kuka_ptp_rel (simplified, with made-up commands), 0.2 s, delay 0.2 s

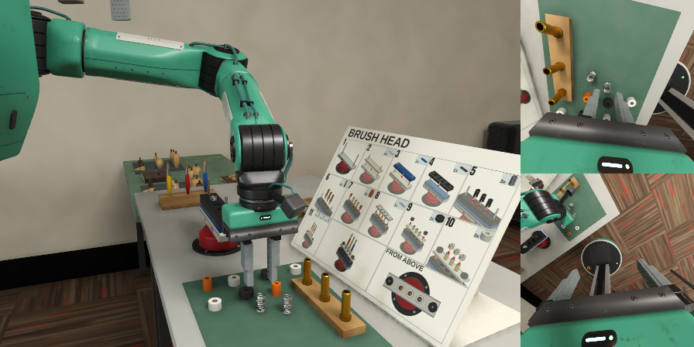R joints 98 38 -59 123 -63 115 -87, 396 -153 453, 0 0 -100, 0 -100 0, 110. L joints 82 19 -106 94 81 -73 10, 550 19 63, 0 0 -100, -93 -38 0, 29. Torso joints 684. Base. Camera 574 -591 381, -4 97 -24, 100 4 -1

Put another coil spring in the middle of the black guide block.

L: PTP_REL {A1 -1.56, A2 -0.51, A3 -0.55, A4 -1.30, A5 -1.26, A6 1.02, A7 -0.24}
